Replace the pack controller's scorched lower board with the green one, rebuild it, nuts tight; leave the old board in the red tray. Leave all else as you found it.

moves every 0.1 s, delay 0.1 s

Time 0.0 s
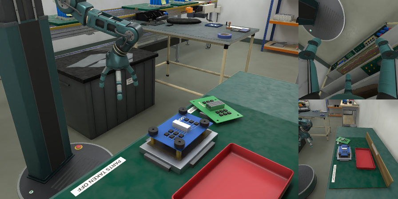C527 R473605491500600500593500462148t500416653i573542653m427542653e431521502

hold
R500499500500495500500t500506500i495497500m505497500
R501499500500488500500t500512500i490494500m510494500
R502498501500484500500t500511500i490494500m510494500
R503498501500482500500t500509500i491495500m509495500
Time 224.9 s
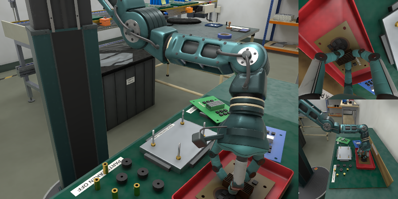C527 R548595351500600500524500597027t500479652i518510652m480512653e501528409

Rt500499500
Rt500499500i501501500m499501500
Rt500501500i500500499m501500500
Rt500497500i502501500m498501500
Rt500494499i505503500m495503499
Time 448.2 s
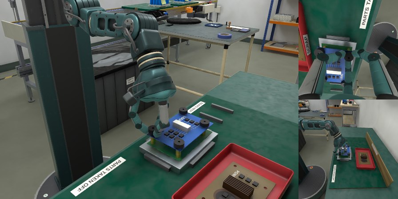C527 R507584384500600500455500589019t500483652i516510651m485509652e455522448

R499500501500537500500i488492494m513496494
R499500501500547500500t501509495m513496494
R500500501500552500500m513496494
R500500501501555500500m513496494
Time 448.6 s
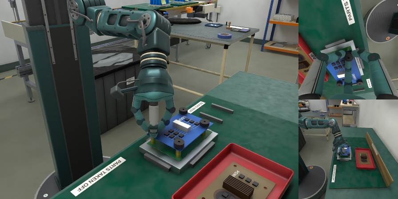C527 R507584384501600500510500599019t500483651i516509651m485509652e459521447

R500500501501555500500m512496494
R500500501500555500500m512496494
R501500501500555500500t501509496m512496494
R501500501501555500500m512496494
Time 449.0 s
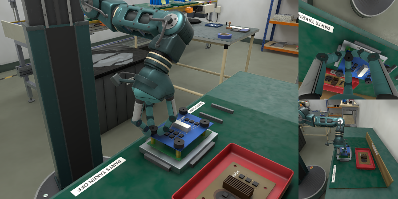C527 R507584384501600499581500559019t500483651i516509651m485509652e470515439

R501499501501554500500m512496495
R501499501501554500500m512496495
R502500500501555500500m512496494
R502499500501555499500m513496494
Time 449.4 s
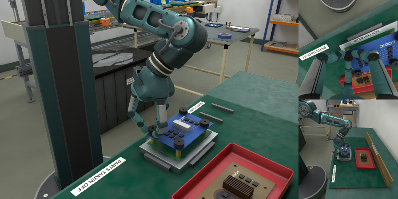C527 R507584384500600499598500480019t500483651i516509651m485509652e479505427

R501499500500555499500m512496494
R501500500500555499500m512496494
R502499500501555499500m512496494
R502499499500555499500m512496494
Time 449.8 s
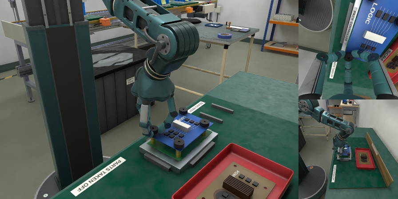C527 R507584384500600499560500420019t500483651i516509651m485509652e479498417

R501500499500554499500m513496494
R501500499500554499500m513496494
R501499499500555499500m513496494
R501499499500555499500m513496494
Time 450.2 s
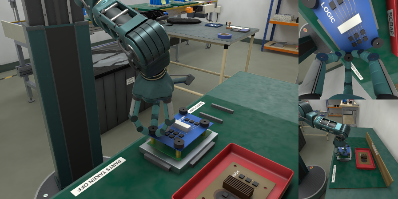C527 R507584384499600500482500402019t500483651i516509651m485509652e469506419

R501500499500555499500m513496494
R500500499499555499500m513496494
R500499499499555500500m513496494
R500499499500555500500m513496494
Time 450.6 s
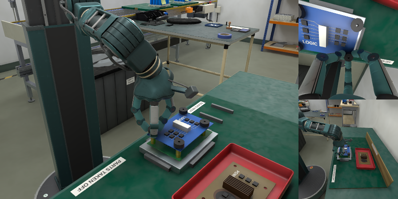C527 R507584384500600500410500457019t500483651i516509651m485509652e459516431

R500500499500554500500i489493494m512496494
R499500500499553500500t500504498i495497497m506498497
R499499500499550499500t500499500i500500501m501500500
R500499500500540499500t500499500i501500500m499500500
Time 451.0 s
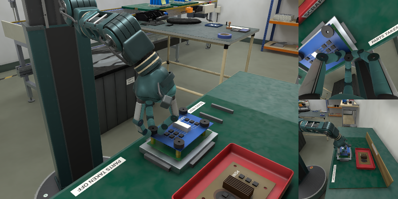C527 R507584384499600500404499527020t500483651i516509652m484509652e454521444

R500497500t500499500i501501500m499501500
R500497500500496500500t500498499i502501499m498501499
R499499500500473501500t500497499i503501499m497501499
R499500501500456501500t500495500i504502500m495503500
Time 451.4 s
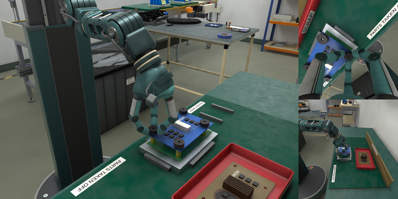C527 R507583384500600500413500550025t500480651i518511652m482510652e453522447

R500500500500448500500t500495501
R500500500500446499500i503502501
R501500499500446500500t500498501
R501500499500446500500
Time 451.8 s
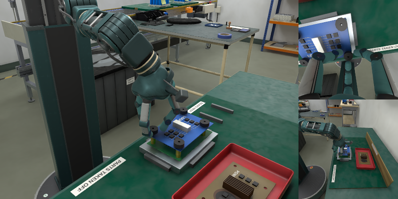C527 R507583384500600499403500475034t500475652i522513652m478513652e456519438

R500500499500445500500
R500499500501445500500
R500499500501446501500
R501500500500446501500
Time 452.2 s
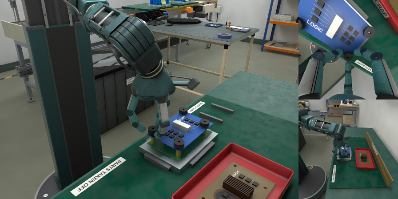C527 R507583384500600500453500412036t500474652i523513652m477513652e463511425

R501500500500446500500
R501499500500445500500
R500499501500445500500
R500500501500446500500
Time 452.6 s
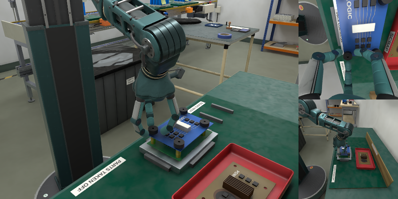C527 R507583384501600499534499406036t500474652i523513652m477513652e475501417

R500500501500446501500
R501499500499446501500
R501500501499445500500
R500500501500445500500
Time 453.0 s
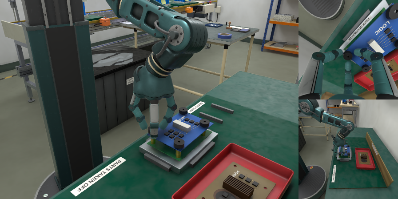C527 R507583384501600500592499461036t500474652i523513652m477513652e481500420

R499500501500446501500
R499500500499446501500
R500501500499446500500
R500500501500446500500
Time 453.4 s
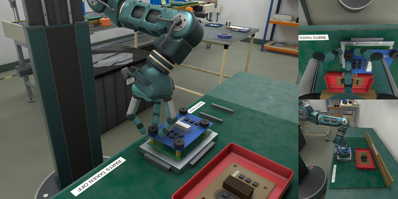C527 R507583384500600500591500542036t500474652i523513652m477513652e476510433

R499500501500445500500
R499500501500445500500
R499501501500446500500
R499500500499447500500
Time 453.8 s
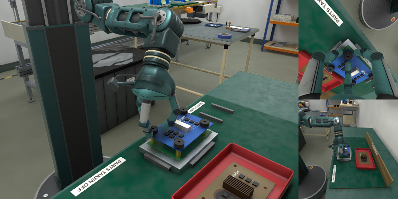C527 R507583384500600501540499592036t500474652i523513652m477513652e465519443

R499500499499448499500
R500500499499452499500t500502500i498499500m501499500
R500501499499470500500t500505500i496498500m503498500
R500502500500489500500
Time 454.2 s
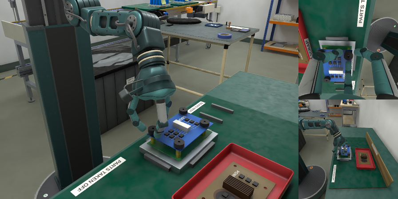C527 R507583384500600500459500591034t500475652i522513652m478513652e455522449

Rt500505500i496498500m503498500
R500501500500500500500t500504500i496498500m503498500
Rm503498500
Rt500501500i499499500m500500501
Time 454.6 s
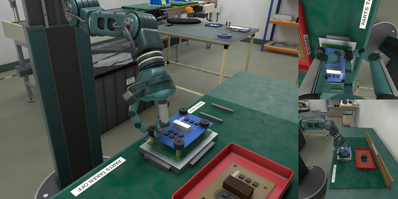C527 R507584384500600500455500589024t500481652i518511653m481511652e454522449

R500500500500502500500t500503498i495497497m503498498
R500500500500518500500t500504498i494496497m504497498
R500500500501537500500t500506498i493496497m506497497
R500500500500548500500
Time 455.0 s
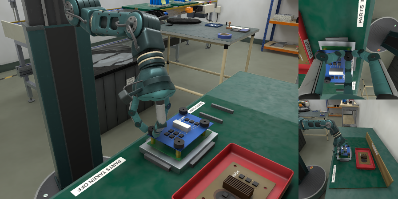C527 R507584384500600500465500594022t500482652i517510652m483510651e455522449

R500500501500552500500t500507498i493496497m506496498
R501499501500554500500t500508497i491495496m507495497
R501500500500555500500t500509496i490494495m509495496
R501500500501555500500t500510495i489493495m510494495
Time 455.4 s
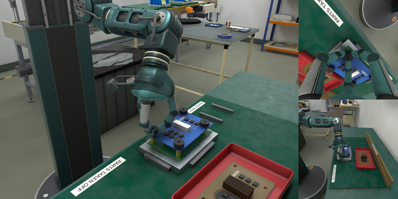C527 R507584384501600500550500587020t500482652i516509652m484509652e464519444

R501499500501555500500t500511495i488492494m511493494
R501500500501555500500
R501500500501555500500
R501499500501555500500m510493495
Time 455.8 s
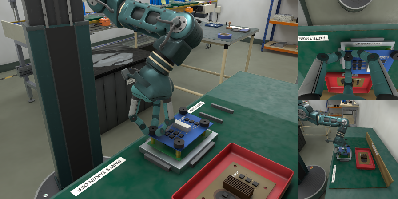C527 R507584384501600500598500522019t500482652i516509652m484509651e476510433

R501499500500555500500
R501499500500554500500
R500499500501554499500
R500499500500555499500
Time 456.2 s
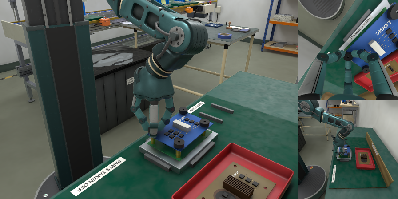C527 R507584384500600499582500443019t500482652i515509652m484509652e481500420

R500499500500555500500t500510495i490493494m510493494
R501499500500555499500i490493494m509493494
R501499500500555499500i490493495m509493495
R500499500500554499500t500511495i490493495m510493495
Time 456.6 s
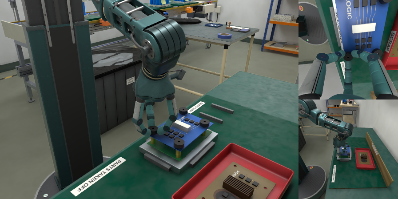C527 R507584384500600499512499401020t500482652i516509652m484509651e475501417

R500499500500554499500i489492494m510492495
R500499500500555499500i489492494m510492495
R500499500500555499500i489492494m510492494
R500499500500555499500i489492494m510492494
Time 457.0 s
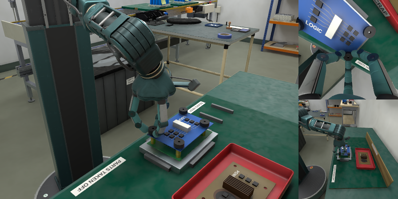C527 R507584384500600499435499424020t500482652i516509652m484509652e464512425

R500499500500554499500i489492494m510492494
R500499500500554500500i489492494m510492494
R500499500500555500500i490492494m509492495
R500499500500554499500t500505498i495496498m504496498
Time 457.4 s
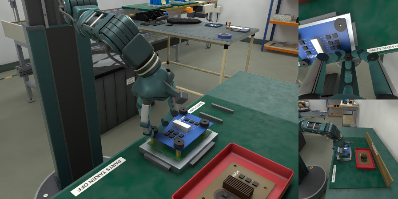C527 R507584384499600500401500487019t500482652i516509652m484509651e456519438

R500499500499551499500t500499500i500500501m500500501
R501499500499539500500i501501500m499500500
R501498500500518500500t500498499i501501499m499501499
R500499500500494500500t500498500i502501499m498501499
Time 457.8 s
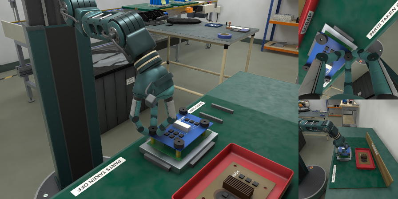C527 R507583384500600500419500558023t500481652i517510653m482510653e453522447

R500500500500470500500t500497500i502501499m497501499
R500500500500455500500t500494500i505503500m495503500
R500500500500449500500t500495500m496502500
R500500500500446500500m497501501
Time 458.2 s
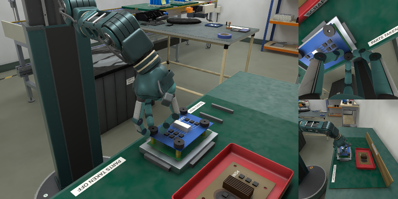C527 R507583384500600499401500514031t500476652i521512652m479512652e454521444

R500500499500445500500
R500500499500445500500
R500500500500445500500
R500499500501446501500
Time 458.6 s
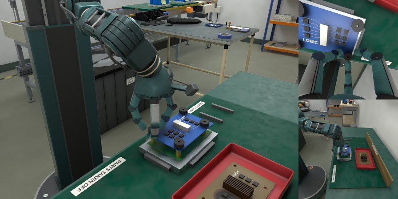C527 R507583384500600499417500444036t500474652i523513652m477513652e459516431

R500499500500446501500
R501499500500446500500
R501500500500446500500
R501500500500445501500
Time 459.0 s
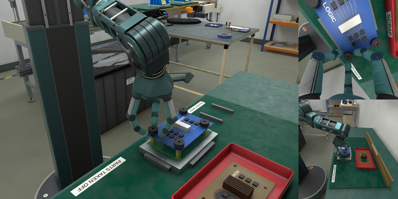C527 R507583384501600499495499400036t500474652i523513652m477513652e469506420

R501500500500445501500
R501499501500446500500
R500499501500446500500
R499500501500446501500
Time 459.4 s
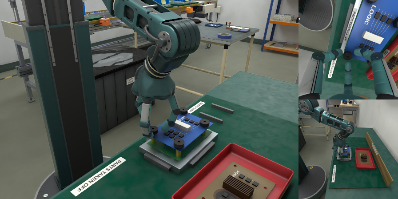C527 R507583384501600500570499429036t500474652i523513652m477513652e479498417

R500500500499446501500
R500500500499445500500
R500500501500445500500
R500500501500446501500
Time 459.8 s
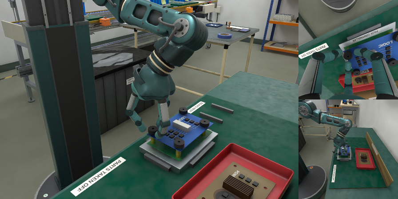C527 R507583384501600500600499504036t500474652i523513652m477513652e479505427

R500500501499446500500
R499501501499446500500
R499501501500446500500
R500500500500446500500
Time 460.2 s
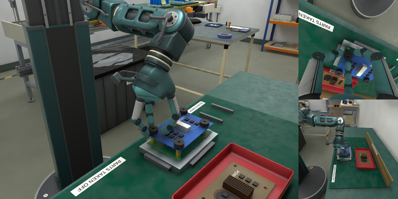C527 R507583384500600500565500576036t500474652i523513652m477513652e470515439

R499500500499445500500
R499500500499446500500
R499500500500449500500
R500500500500454500500t500502500i498499500m502499500
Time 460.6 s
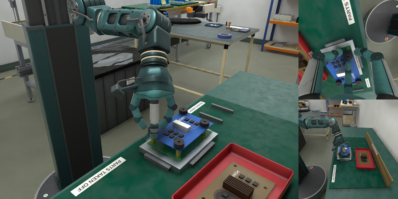C527 R507583384500600500488500599036t500474652i523513652m477513652e459521447

R500501499499471499500t500504500i496498500m504498500
R499502499t500504500m504498500
Rt500504500i496498500m504498500
Rt500504500i496498500m504498500
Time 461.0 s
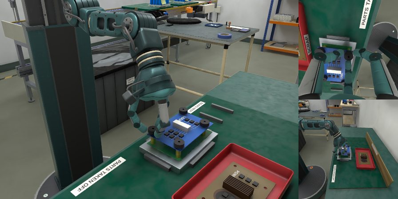C527 R507583384501600500455501589028t500478652i520511652m480511652e454523449

Rt500501500i498499499m502499499
Rt500505498i493496497m507496497
R500500500500503500500t500505498i492496497m507496497
R500500500500520500500t500504499i494497498m505497498
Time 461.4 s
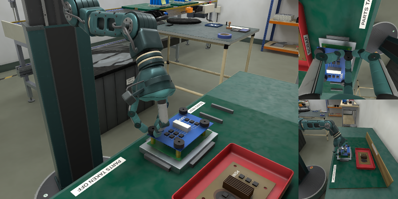C527 R507584384501600500456501590022t500481652i517510652m484509652e454523449

R501500501501538500500t500504498i494496497m506496497
R501500501501548500500t500506497i492496496m508495496
R501500500500553501500t500507497i491495496m509495496
R501500500500555501500t500508497i490494495m510494495
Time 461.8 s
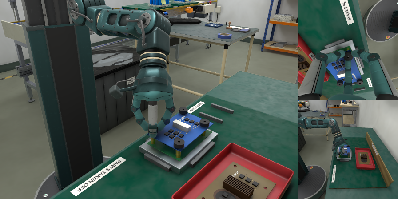C527 R507584384501600500512499599020t500481651i516509652m484509651e459521447

R501499500500555500500t500509496i488493494m511493494
R501499500500555500500
R501500500501555500500
R501499500501555500500
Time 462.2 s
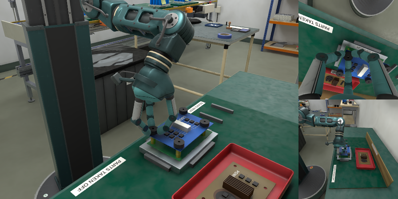C527 R507584384501600499575500566020t500482651i516509652m485509651e470515439

R501499500501555500500
R501499500501555500500
R501499500501555500500
R501499500501555499500
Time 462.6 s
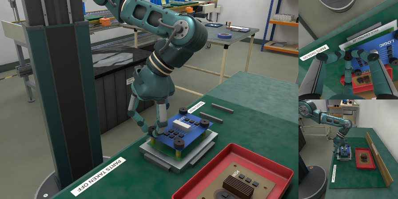C527 R507584384500600499598499478020t500482651i516509651m485509651e479505427

R501499500501555499500
R501499500502555499500
R500499499501555499500
R500499499500555499500
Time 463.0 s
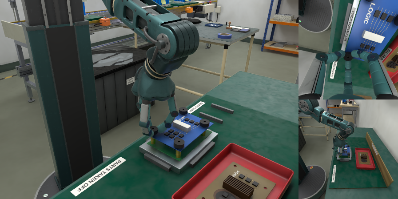C527 R507584384500600499550500413019t500482651i516509651m484509651e479498416

R500499500500555499500
R500499500500555499500
R500499500501555499500
R500499500501554499500
